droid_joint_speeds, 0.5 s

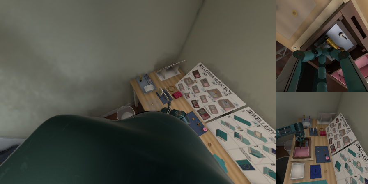R joints 31 -4 111 42 -108 95, 342 -75 834, 0 0 -100, -38 -93 0, 1, tips 0 -9 151, 7 4 151, -8 5 151. Torso joints 730. Base. Camera 88 29 1607, 43 22 -88, 45 -89 0

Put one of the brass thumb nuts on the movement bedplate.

[0.01, 0.01, -0.04, 0.01, 0.00, -0.03, 1.00, 0.000, 0.000, 0.000, 0.000, 0.000, 0.000, 0.000, 0.000, 0.000, 0.000, 0.000, 0.000, 0.000]
